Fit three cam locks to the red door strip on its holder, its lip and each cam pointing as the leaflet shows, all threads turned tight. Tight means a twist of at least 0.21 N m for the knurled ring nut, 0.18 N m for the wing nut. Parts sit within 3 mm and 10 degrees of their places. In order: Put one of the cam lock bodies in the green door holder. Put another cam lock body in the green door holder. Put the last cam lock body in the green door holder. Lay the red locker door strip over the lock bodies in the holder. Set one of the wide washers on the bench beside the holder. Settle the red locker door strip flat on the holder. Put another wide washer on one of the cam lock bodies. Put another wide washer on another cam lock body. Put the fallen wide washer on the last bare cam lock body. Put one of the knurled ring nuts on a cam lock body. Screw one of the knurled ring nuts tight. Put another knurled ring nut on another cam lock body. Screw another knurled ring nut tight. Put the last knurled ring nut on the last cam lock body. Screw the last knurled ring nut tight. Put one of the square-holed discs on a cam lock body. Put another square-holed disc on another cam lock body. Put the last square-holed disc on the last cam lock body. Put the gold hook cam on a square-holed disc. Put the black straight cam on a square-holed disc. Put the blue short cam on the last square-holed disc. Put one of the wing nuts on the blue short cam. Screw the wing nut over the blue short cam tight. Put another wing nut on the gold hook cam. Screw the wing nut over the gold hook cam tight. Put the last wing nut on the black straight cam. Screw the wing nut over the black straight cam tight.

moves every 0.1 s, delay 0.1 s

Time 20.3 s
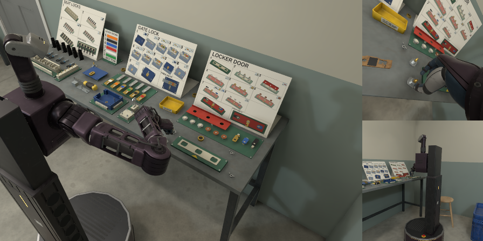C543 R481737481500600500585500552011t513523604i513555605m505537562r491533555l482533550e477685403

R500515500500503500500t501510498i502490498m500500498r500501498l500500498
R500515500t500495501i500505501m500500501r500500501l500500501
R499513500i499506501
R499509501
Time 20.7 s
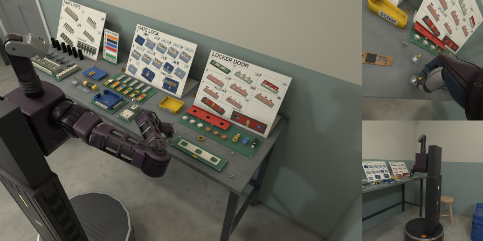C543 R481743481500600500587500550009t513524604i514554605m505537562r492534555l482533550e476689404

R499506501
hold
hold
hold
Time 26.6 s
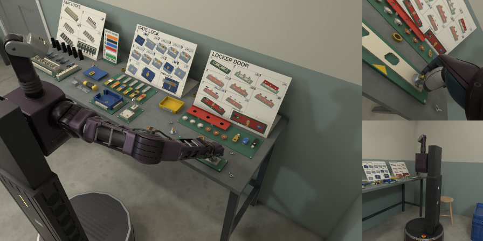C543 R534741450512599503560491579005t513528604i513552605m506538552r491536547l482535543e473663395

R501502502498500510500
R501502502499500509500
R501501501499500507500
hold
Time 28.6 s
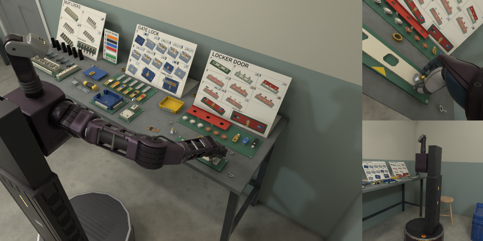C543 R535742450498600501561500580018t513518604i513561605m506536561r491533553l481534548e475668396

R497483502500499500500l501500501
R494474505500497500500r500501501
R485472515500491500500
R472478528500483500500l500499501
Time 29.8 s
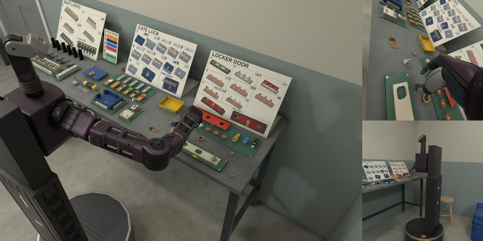C543 R500730486499600500474500597018t513518604i513560605m506537562r492533556l482533550e479682406

R468505531500480500500
R478512521500487500500
R487515512500492500500
R494513505
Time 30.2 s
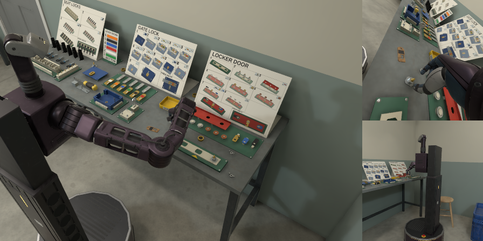C543 R490734496499600500454500589018t513518604i513560605m506537562r492533556l482533550e480690415

R497508501
hold
R499501500
hold
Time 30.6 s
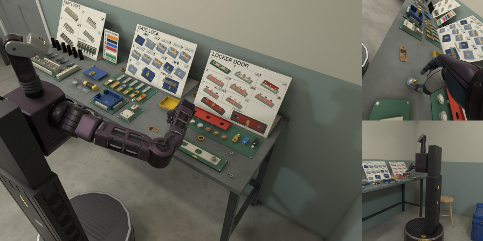C543 R490737496499600500453500588018t513518604i513560605m506537562r492533556l482533550e480691416

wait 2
R500502500t500502500i500499500e501496500
R500505500t500507499i500494499m500500499r500501498l501500499e500498499
R500510500t500502500i500499500m500500501r500501500l501500500
R499514500501499499500t500505499i500495499m500500499r500500499l500500499
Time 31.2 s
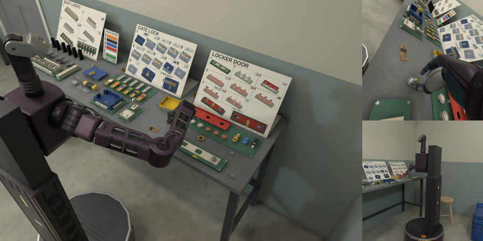C543 R490739496499600500453500588012t513523604i513557605m506537562r492534555l482533550e480691416

R499514500t499500500i500500501m500500501r500500501l500500501
R499512500t500505499i500496499m500500499r500500499l500500499
R499508501t500501500i500501500m500500501r500500501l500500501
R499506501t500498501i500501501
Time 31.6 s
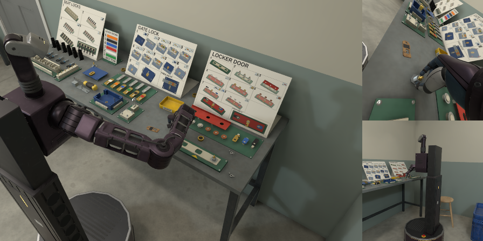C543 R490744496500600501452500588008t513525604i513555604m506537561r492534555l482533550e479693416

Rt500496501i500502501
hold
hold
Rt500506500i500495500
Rt500506500
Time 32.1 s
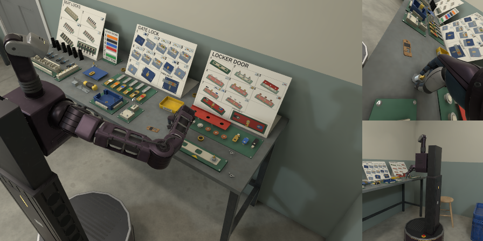C543 R490745497500600501452500588013t513522605i513557605m506537562r492534556l482533551e479694416

Rt500506500i500495500
Rt500505500i500495500
Rt500502499i500498499
Rt500506498i501494498m500500499r500500499l500500499
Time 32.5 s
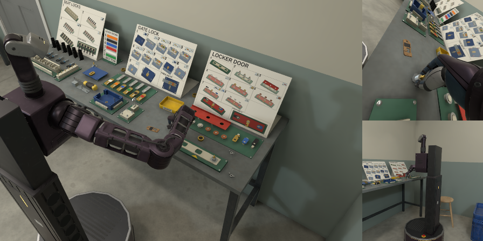C543 R490745496500600501452500588005t513527605i513552606m506537562r492534556l482533550e479693416

Rt501509497i502491497m500500497r500500497l501500498
hold
Rm500500497l501501498
Rm500500497r500500498l501500498
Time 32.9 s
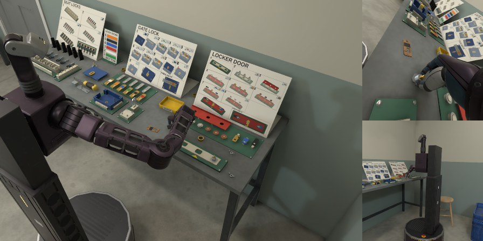C543 R490745496500600501452500588004t513527604i514552605m506537559r492534553l483533548e479694416

Rt501509497r500500498
Rm500500497r500500498l500500498
R499496500
R499491500m500500497r500500498l500500498
R499481499500502500500
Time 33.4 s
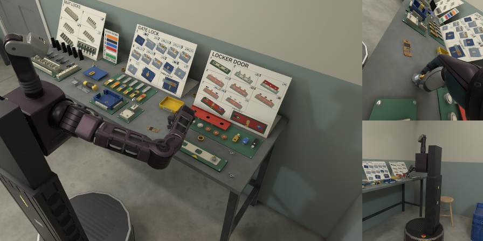C543 R490744496500600501452500588004t513528604i514552605m506537556r492534551l482533546e479693416

R500470499500504500500
R507465491500512500500t501508498m500501498r500501498l500501498
R520467477500523500500
R530476464500533500500
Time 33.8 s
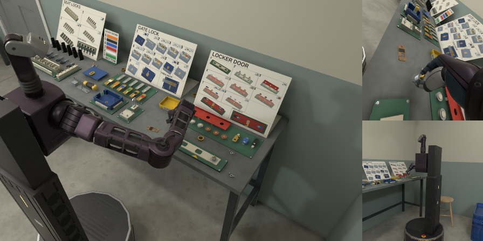C543 R492733494500600500463500593004t513528604i514552605m506538553r492534549l482534544e479685409

R535487458500538501500
R536496457500540501500r500501499l500501499
R537499457500541500500
R536501459500538499500
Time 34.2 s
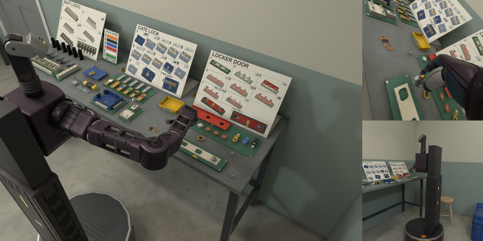C543 R506728477499600500514500599005t513528604i514552605m506538553r492535548l482535543e475666396

R533505462500533500500e490477488
R526512470499526500500
R515520482499519500500
R506522493499511500500
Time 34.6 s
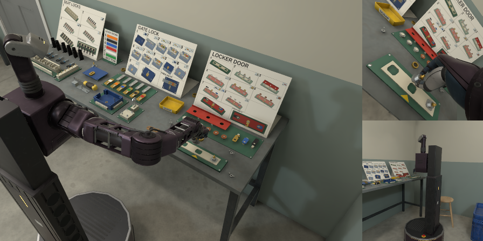C543 R518731463499600500554500584005t513528604i514552605m506538552r492535547l482535542e472660394

R501517499500505500500
R500509500
R499504501
hold
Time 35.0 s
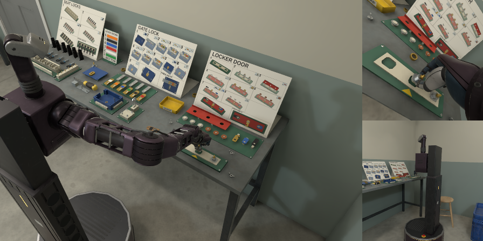C543 R519738462499600500560500580005t513528604i514552605m506538552r492535547l482535542e473662394

hold
hold
Rt502508497r499501500
hold
hold
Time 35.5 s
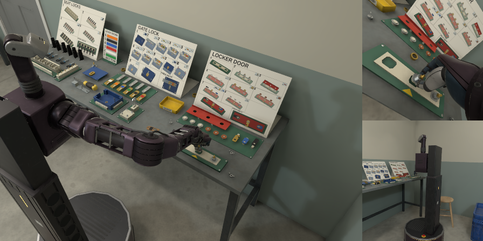C543 R519738462499600500559500580005t513528604i514552605m506538552r491536547l482535542e473662394

hold
hold
hold
R499503499501501502500
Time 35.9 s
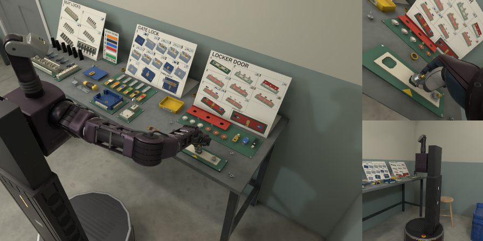C543 R519738462499600500559500580005t514528604i514552605m506538552r491536547l482535542e473662394

R499506499502502504500
R500506499501502506500
R500504500500501507500
R500503501499500508500
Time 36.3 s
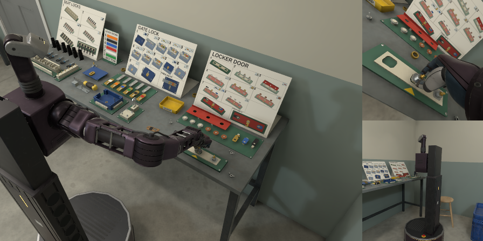C543 R519740462492600502561503579005t514528604i514552605m506538552r491536547l482535542e474664395

R500503502499499507500
R501502502499500505500
R501500501
R502499501
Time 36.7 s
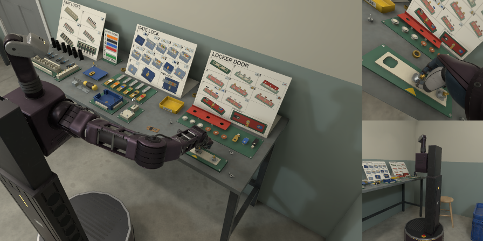C543 R520741462484599501561509579005t514528604i514552605m506538552r491536547l482535542e475667396

R502500501500500499500
R501501500500500496500
R499502500501500493500
R497502500501500491500
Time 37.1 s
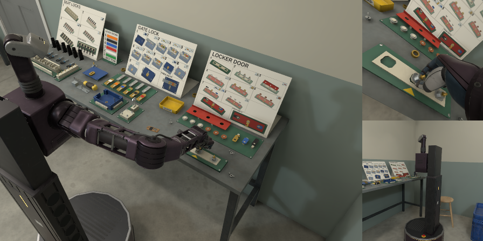C543 R520741462489599501561506579005t514527604i514551605m506538552r491536547l482535542e474667396

R497502500502500490500
R497502500501500491500
R497502500501500493500
R497501500
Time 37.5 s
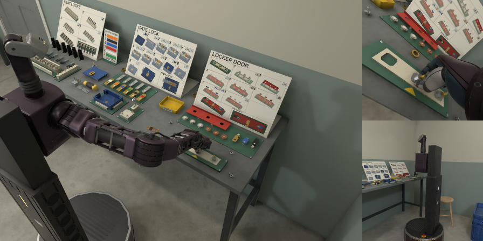C543 R520742462501600503561497579005t514527604i514551605m506538552r491536547l482535542e474664395

R497501500
hold
R498501501
Rt500507499i500491497
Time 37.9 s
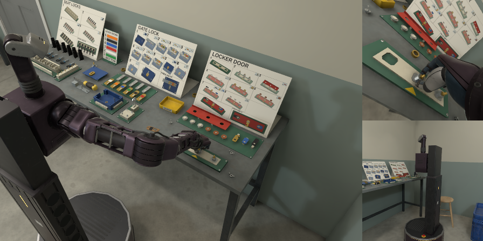C543 R519742462502600503561496579004t514528604i514552605m506538552r491536547l482535542e473664395

hold
hold
Rt501504499i501495499
Rt500500499i501500500
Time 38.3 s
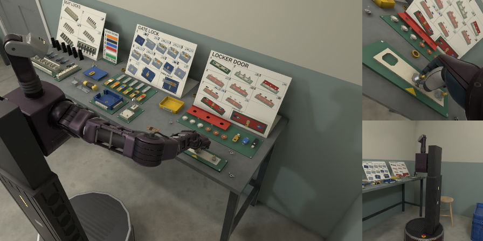C543 R519742462502600503561496579004t513528604i513552605m506538552r491536547l482535542e473664395

Rt500498500i500502500
Rt500495500i500504500
Rt500491501i500508500m500499502r500500501l500500501
Rt500488501i500507500m500499505r500500503l500498504
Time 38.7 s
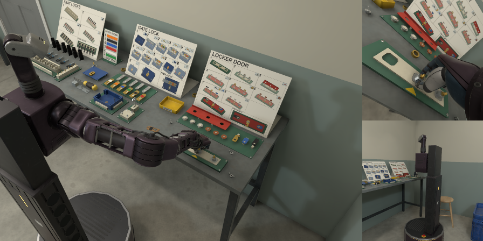C543 R519742462502600503561496579009t513526604i513557606m506538553r491536547l482535543e473664395

Rt500488501r500499504l500499503
Rt499488501m499500505r500498506l501499505
Rt499496500m499500505
Rt500502500l501499503
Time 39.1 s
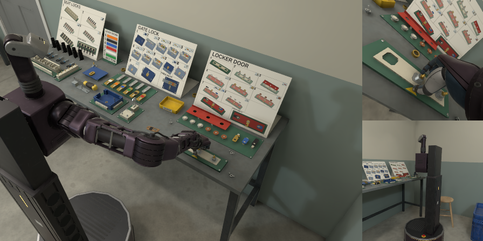C543 R519743462502600503561496579023t513513605i513561606m505537559r491534553l482533548e474664395

Rt500504500m500500503r500500502
R499498501l500500501
R499495501t500502500l500500501
R499490500
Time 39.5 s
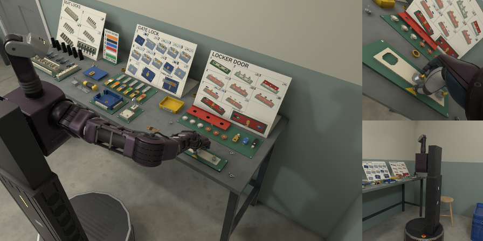C543 R519742462502600503561496579020t513517605i513562606m505537562r491534555l482533550e473663395

R498481500500499500500
R499468501500497500500
R495457504500493500500
R487450509500488500500
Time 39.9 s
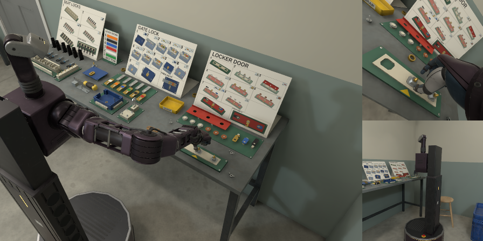C543 R519730462502600503557496582019t513518605i513562606m505537562r491534555l482533550e471657393

R474457518500484500500
R460474529500482500500
R450490537500480500500
R446498540500478500500
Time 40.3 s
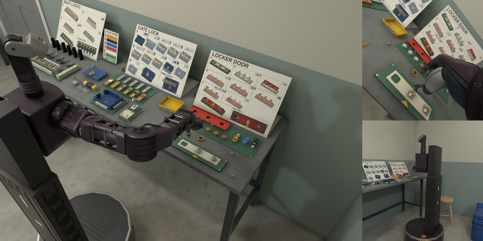C543 R505719472502600503536496593019t513518605i513562606m505537562r491534555l482533550e470654392

R445499539500476500500
R445499539500475500500
R445499539500474500500
R446499539500474500500
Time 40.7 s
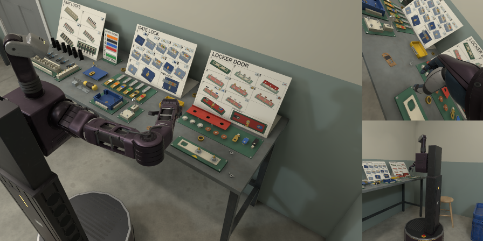C543 R484718488501600503503497600019t513518605i513562606m505537562r491534555l482533550e476668398

R445499540500473500500
R446499539500473500500
R445499539499472500500e507547560
R445499539499472499500e506525563
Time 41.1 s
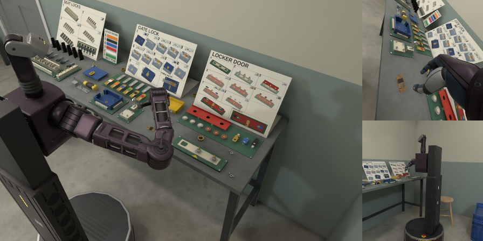C543 R463718503500600503466497594019t513518605i513562606m505537562r491534555l482533550e480692418

R445499539500473499500e505506562
R446499539500474500500e503494561
R445499538499475500500e499489563
R446498538499476500500e494487563
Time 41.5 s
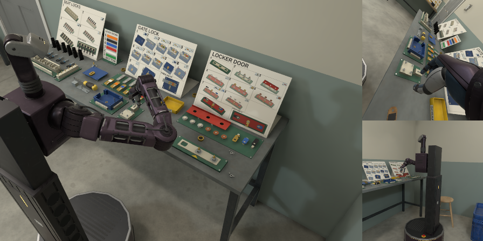C543 R441718519501600502434499575019t513518605i513562606m505537562r491534555l482533550e482692444

R445499538500477501500e487489564
R445499538500478501500e482488562
R448499536500481500500e476492559
R452498533500484500500e474490552
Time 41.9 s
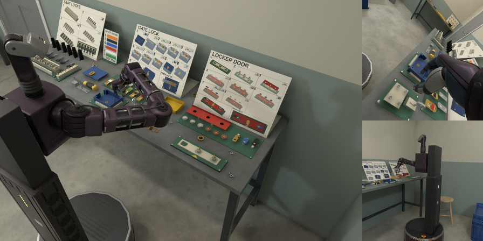C543 R420717535500600501414500552019t513518605i513562606m505537562r491534555l482533550e475687469

R458499529500487500500e475489543
R466499524500491500500
R475499517500494500500
R483499510
